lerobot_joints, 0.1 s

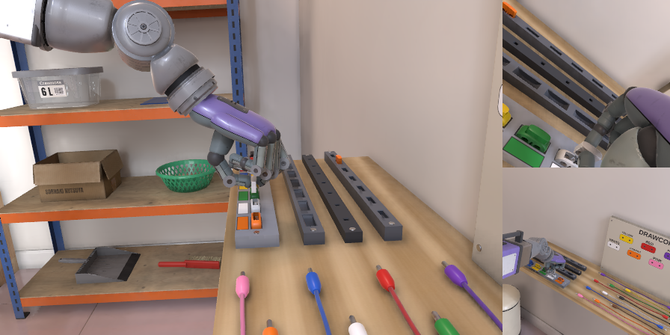R joints -23 73 51 -15 -36 23, 628 233 39, 2 0 -100, 99 16 2, 0, tips 18 40 103, 19 59 104, 7 34 77, -8 29 70, -17 31 62. Torso joints 697. Base. Camera 740 -242 212, -22 94 -28, 98 21 -5
{"j1.pos": -23.1, "j2.pos": 72.6, "j3.pos": 50.7, "j4.pos": -14.5, "j5.pos": -36.0, "j6.pos": 23.0, "grip.pos": 0, "thumb_x.pos": 18.0, "thumb_y.pos": 39.8, "thumb_z.pos": 103.2, "index_x.pos": 18.8, "index_y.pos": 58.9, "index_z.pos": 103.9, "middle_x.pos": 6.9, "middle_y.pos": 33.7, "middle_z.pos": 77.0, "ring_x.pos": -8.1, "ring_y.pos": 29.3, "ring_z.pos": 69.9, "little_x.pos": -17.2, "little_y.pos": 30.9, "little_z.pos": 62.2, "t1.pos": 696.5, "forward.pos": 0.0, "left.pos": 0.0, "turn_left.pos": 0.0}

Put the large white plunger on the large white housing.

{"j1.pos": -23.2, "j2.pos": 72.2, "j3.pos": 53.2, "j4.pos": -14.8, "j5.pos": -35.7, "j6.pos": 23.3, "grip.pos": 0, "thumb_x.pos": 17.6, "thumb_y.pos": 41.0, "thumb_z.pos": 102.8, "index_x.pos": 18.6, "index_y.pos": 57.4, "index_z.pos": 102.6, "middle_x.pos": 6.6, "middle_y.pos": 33.7, "middle_z.pos": 77.3, "ring_x.pos": -8.3, "ring_y.pos": 29.4, "ring_z.pos": 68.7, "little_x.pos": -16.6, "little_y.pos": 31.0, "little_z.pos": 62.9, "t1.pos": 696.5, "forward.pos": 0.1, "left.pos": 0.0, "turn_left.pos": 0.0}
